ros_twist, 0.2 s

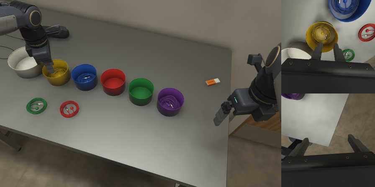R 464 -346 203, 0 0 -100, 38 -92 0, 109. L 549 315 95, 0 0 -100, -82 -58 0, 30. Camera 151 -139 679, 54 13 -83, 28 -96 4

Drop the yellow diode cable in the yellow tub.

right_twist: {linear: {x: 0.000, y: 0.000, z: 0.000}, angular: {x: 0.00, y: 0.00, z: 0.00}}
right_gripper: {position: 0.109}
left_twist: {linear: {x: -0.081, y: -0.018, z: 0.183}, angular: {x: 0.00, y: -0.01, z: 0.52}}
left_gripper: {position: 0.063}
